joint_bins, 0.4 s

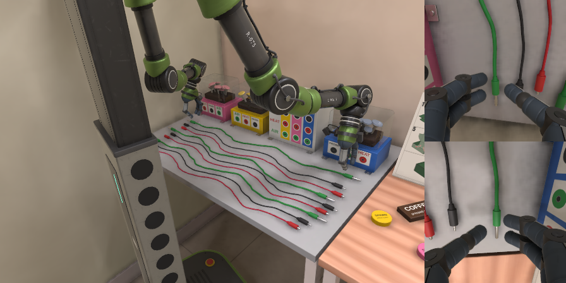R joints 3 21 59 -16 -109 -24, 545 -275 67, 12 -1 -99, 93 35 11, 20, tips 0 -19 145, 12 18 147, -12 18 147. L joints 40 0 86 -20 -112 -33, 334 476 67, 13 10 -99, -98 -14 -14, 21, tips 0 20 146, 12 -18 147, -12 -18 147. Torso joints 829. Base. Camera -267 -834 701, 41 77 -49, 86 -51 -10

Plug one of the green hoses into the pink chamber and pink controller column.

128 138 104 130 138 133 43 128 128 128 128 128 128 128 128 128 131 142 99 129 132 133 43 128 128 128 128 128 128 128 128 128 128 128 128 128
